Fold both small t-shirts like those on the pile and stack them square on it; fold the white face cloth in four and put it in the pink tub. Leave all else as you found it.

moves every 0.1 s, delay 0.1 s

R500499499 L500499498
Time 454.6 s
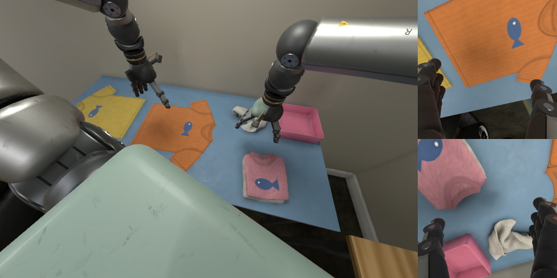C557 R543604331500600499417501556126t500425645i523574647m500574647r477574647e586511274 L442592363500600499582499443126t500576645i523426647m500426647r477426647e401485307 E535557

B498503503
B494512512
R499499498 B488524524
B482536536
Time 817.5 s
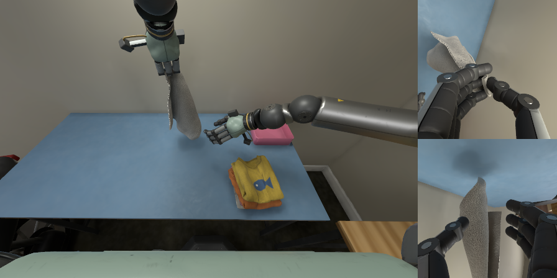C549 R501598352425557533459500409055t500463645i523536646m500536646r477535646e622545293 L464543370480578560474437573000t500506643i523497644m500488647r477495645e420477283 E500549

R486500494500504500500 L495500500500492500500e514497500
R486500494500504500500i500499500m500499500 L494500501500492500500e514497501
R485501494501504500500 L494500501500493500500e512499502
R485502494501504500500 L494499501500493500500m500512496
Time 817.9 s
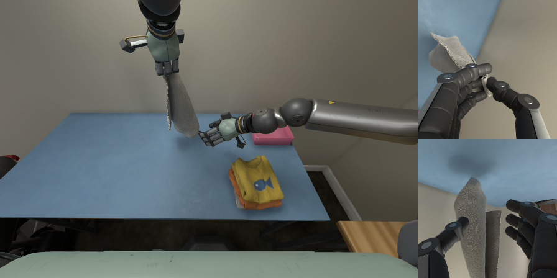C549 R495598350427557538454500411055t500463645i523536646m500535646r477535646e618545297 L461544371473578557466437570000t500506643i523497644m500488647r477495645e425476282 E500549

R485502494500504500500 L494500501500492500500
R484501494500504500500t500501500 L495500501500492500500e514500502
R484501495500504500500t500504499i500498500m500499500r500499500 L495500500500492500500e514499502
R485501495500504500500t500501500i500499500 L495499500500493500500e511501504
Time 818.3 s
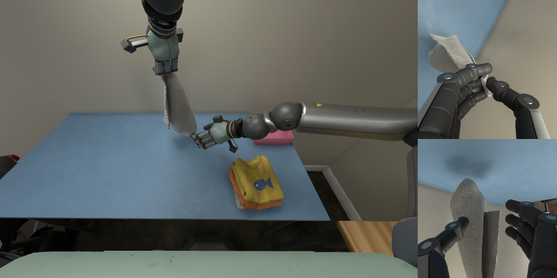C549 R488599348429557543448500414054t500463645i523535646m500535646r477535646e613546301 L459544372467578553458437566000t500506643i523497644m500488647r477495645e430476283 E500549

R485502495500504499500 L495500500500493500500e512502504
R485502495500504499500 L494500501500492500500e514501502
R485501496500504500500 L495500501500492500500e515501502
R486501495500504500500 L496500501500492500500e515501502
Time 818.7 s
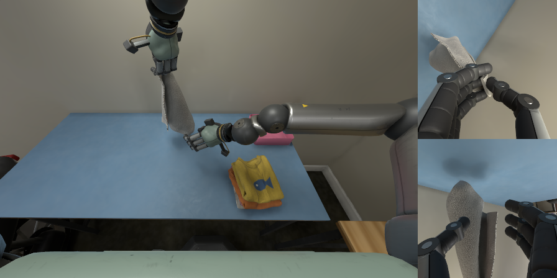C549 R482600346432557547443500418052t500464645i523534646m500534646r477534646e606545307 L457544373461578549451438561000t500506643i523497644m500488647r477495645e435476284 E500549

R486502495500504500500 L496500500500493500500e515502502
R486501496500504500500t500501500 L496499500501493500500r500502499e514502502
R488501496500505500500 L496499500500492499500t500490495e513504504
R488500496501505500500 L496499500500492499500e513505506
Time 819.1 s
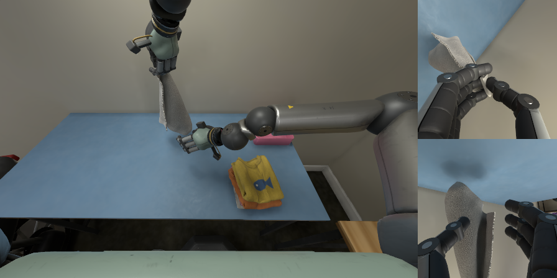C549 R476601345435557550438500421052t500464645i523534646m500534646r477534646e598545312 L455545373455578544444437555000t500506643i523497644m500488648r477495645e441476284 E500549

R489501496500504500500 L496500500500492500500e514505506
R490501497500504500500i500499500m500499500r500499500 L497500500500493500500e516505505
R491501497500504500500t500503500 L497500500500493500500
R492500497500504500500t500501500e484495506 L498500500500493500500e517505504
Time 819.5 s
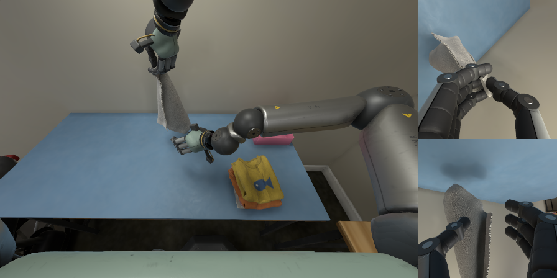C549 R472602344439557555433500426052t500465645i523534646m500534646r477534646e591545315 L454545374451579538438438548000t500506643i523497644m500488648r477495644e447477285 E500549

R493500497500504500500 L498499500500492500500
R495500497500504499500 L499498499500493500500e518506504
R497500497 L499499499500496500500
L499499499
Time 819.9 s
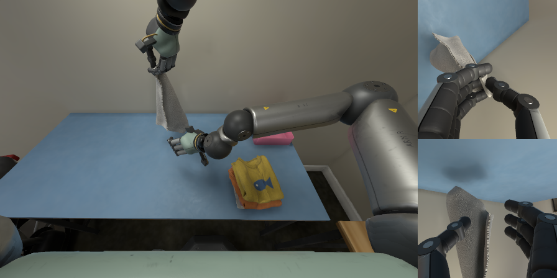C549 R469603343442557558429500430050t500466645i523533647m500534646r477534646e584543318 L453545374447579532433438541000t500506643i523497644m500488648r477495644e454479286 E500549

hold
hold
R499499499
hold
